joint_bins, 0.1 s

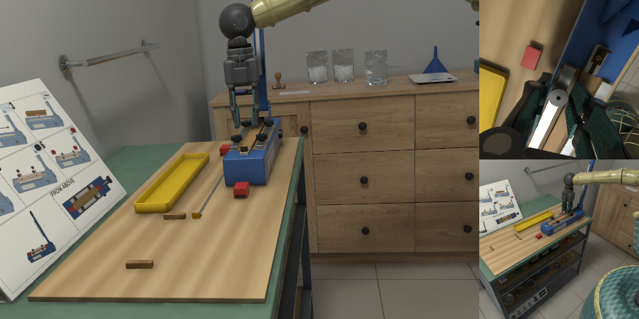R joints 131 31 43 85 128 73 103, 841 -227 104, 0 0 -100, -93 -36 0, 31. Torso joints 423. Base. Camera 331 887 353, 42 -87 -28, -91 -41 -10

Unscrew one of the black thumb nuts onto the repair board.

131 124 121 128 134 124 165 71 128 128 128 128
